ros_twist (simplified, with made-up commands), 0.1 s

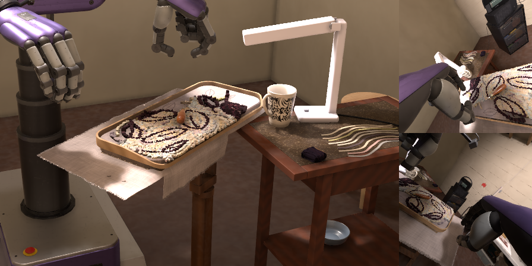R 595 -32 184, 27 16 -95, 82 49 31, 40, tips 26 49 218, 37 115 219, 7 115 219, -22 116 213, -48 119 191. L 508 338 212, -13 7 -99, -47 -88 0, 24, tips 29 -46 195, 29 -118 198, 11 -76 129, -17 -70 116, -37 -68 105. Camera 2106 -337 781, -82 38 -43, 41 91 2

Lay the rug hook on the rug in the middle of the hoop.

right_twist: {linear: {x: 0.000, y: 0.000, z: 0.000}, angular: {x: 0.00, y: 0.00, z: 0.00}}
right_gripper: {position: 0.040}
right_thumb: {thumb_x: 0.000, thumb_y: 0.000, thumb_z: 0.000}
right_index: {index_x: 0.000, index_y: 0.000, index_z: 0.000}
right_middle: {middle_x: 0.000, middle_y: 0.000, middle_z: 0.000}
right_ring: {ring_x: 0.000, ring_y: 0.000, ring_z: 0.000}
right_little: {little_x: 0.000, little_y: 0.000, little_z: 0.000}
left_twist: {linear: {x: 0.000, y: 0.000, z: 0.000}, angular: {x: 0.00, y: 0.00, z: 0.00}}
left_gripper: {position: 0.024}
left_thumb: {thumb_x: 0.000, thumb_y: 0.000, thumb_z: 0.000}
left_index: {index_x: 0.000, index_y: 0.000, index_z: 0.000}
left_middle: {middle_x: 0.000, middle_y: 0.000, middle_z: 0.000}
left_ring: {ring_x: 0.000, ring_y: 0.000, ring_z: 0.000}
left_little: {little_x: 0.000, little_y: 0.000, little_z: 0.000}
